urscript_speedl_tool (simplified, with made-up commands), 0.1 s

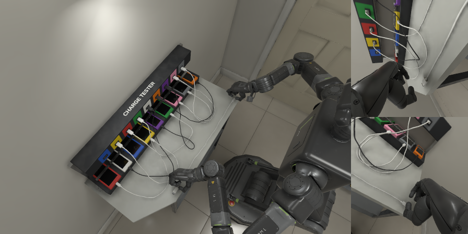R 328 1013 673, -1 100 0, -81 -1 58, 5, tips 18 32 106, 18 61 107, 6 44 74, -10 40 66, -22 39 59. L -9 994 170, -41 71 -58, 82 1 -57, 11, tips 18 -28 106, 18 -66 108, 6 -43 74, -10 -40 66, -21 -39 60. Base. Camera 1049, -1 88 48, 100 1 0

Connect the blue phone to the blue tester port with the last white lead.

right: speedl(in_tool([0.000, 0.000, 0.000, 0.00, 0.00, 0.00]), a=5)
right: rq_move(241)
right: set_thumb([0.000, 0.000, 0.000])
right: set_index([0.000, 0.000, 0.000])
right: set_middle([0.000, 0.000, 0.000])
right: set_ring([0.000, 0.000, 0.000])
right: set_little([0.000, 0.000, 0.000])
left: speedl(in_tool([0.003, 0.005, 0.007, 0.00, 0.00, 0.00]), a=5)
left: rq_move(225)
left: set_thumb([0.000, 0.000, 0.000])
left: set_index([0.000, 0.000, 0.000])
left: set_middle([0.000, 0.000, 0.000])
left: set_ring([0.000, 0.000, 0.000])
left: set_little([0.000, 0.000, 0.000])
set_base([0.000, 0.000, 0.00])
